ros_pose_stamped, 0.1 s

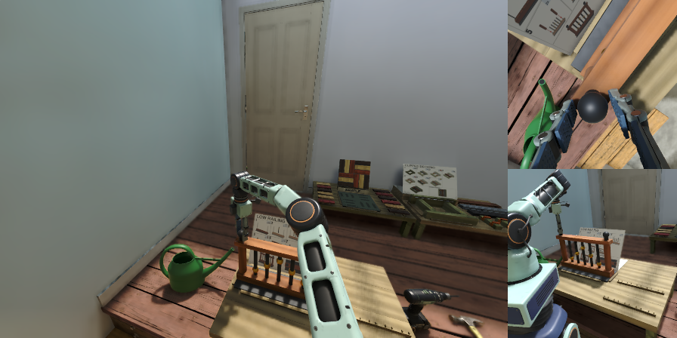R 677 105 496, 0 0 -100, -90 -44 0, 49. Base. Camera 13 124 1066, 93 -11 -34, -12 -99 0
pose: {position: {x: 0.6768, y: 0.1052, z: 0.4959}, orientation: {x: -0.848, y: 0.530, z: 0.002, w: 0.001}}
gripper: {position: 0.0494}
base: {forward: 0.0000, left: 0.0000, turn_left: 0.000}

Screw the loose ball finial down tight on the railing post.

pose: {position: {x: 0.6769, y: 0.1062, z: 0.4959}, orientation: {x: -0.951, y: 0.310, z: 0.002, w: 0.001}}
base: {forward: -0.0001, left: 0.0000, turn_left: 0.000}
